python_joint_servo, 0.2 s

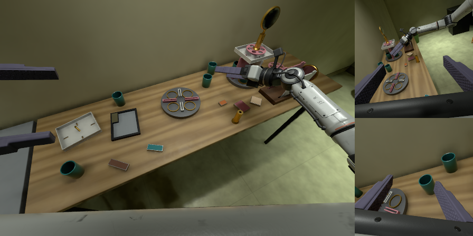R joints 40 41 -37 70 -77 39 -19, 690 -232 147, 68 63 -38, 36 -74 -57, 92. L joints -11 48 45 132 127 -82 135, 318 220 374, 31 -91 -27, -95 -29 -14, 128. Torso joints 384. Base. Camera 143 -2 563, 58 -2 -81, -3 -100 0
right.servo_j([0.707, 0.722, -0.640, 1.221, -1.337, 0.675, -0.338])
right.gripper.move(0.092)
left.servo_j([-0.184, 0.832, 0.784, 2.304, 2.208, -1.428, 2.360])
left.gripper.move(0.128)
torso.move(0.384)
base.move(0.000, 0.000, 0.000)

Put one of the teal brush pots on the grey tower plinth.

right.servo_j([0.839, 0.720, -0.821, 1.232, -1.588, 0.654, -0.071])
right.gripper.move(0.087)
